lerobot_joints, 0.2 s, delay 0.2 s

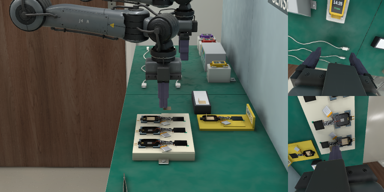R joints -8 -1 3 97 18 -89 69, 377 -285 73, 0 0 -100, -100 0 0, 0. L joints 7 -2 -20 86 4 -93 16, 451 104 109, 0 0 -100, 0 -100 0, 94. Torso joints 618. Base. Camera 366 -1435 521, -3 94 -35, 100 3 -1
{"right_j1.pos": -8.4, "right_j2.pos": -1.1, "right_j3.pos": 3.2, "right_j4.pos": 97.2, "right_j5.pos": 18.2, "right_j6.pos": -88.6, "right_j7.pos": 68.6, "right_grip.pos": 0, "left_j1.pos": 6.7, "left_j2.pos": -2.2, "left_j3.pos": -19.8, "left_j4.pos": 86.2, "left_j5.pos": 4.2, "left_j6.pos": -93.3, "left_j7.pos": 15.7, "left_grip.pos": 100, "t1.pos": 617.9, "forward.pos": 0.0, "left.pos": 0.0, "turn_left.pos": 0.0}

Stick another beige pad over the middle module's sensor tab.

{"right_j1.pos": -11.3, "right_j2.pos": -4.6, "right_j3.pos": 18.1, "right_j4.pos": 98.7, "right_j5.pos": 13.6, "right_j6.pos": -86.4, "right_j7.pos": 57.8, "right_grip.pos": 0, "left_j1.pos": 6.8, "left_j2.pos": -2.2, "left_j3.pos": -19.9, "left_j4.pos": 86.2, "left_j5.pos": 4.2, "left_j6.pos": -93.3, "left_j7.pos": 15.7, "left_grip.pos": 100, "t1.pos": 617.8, "forward.pos": -0.2, "left.pos": -0.2, "turn_left.pos": 0.0}
